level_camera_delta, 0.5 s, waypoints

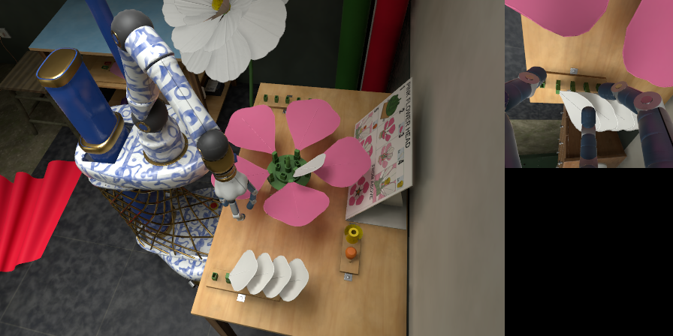R -129 935 505, 15 97 -16, 84 -22 -50, 52, tips 0 -60 146, 18 11 147, -18 10 147. Base. Camera 1933, -9 82 56, 99 11 0

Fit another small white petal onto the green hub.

R436539411499479507500t500501500i500500500m500500500 B500500500
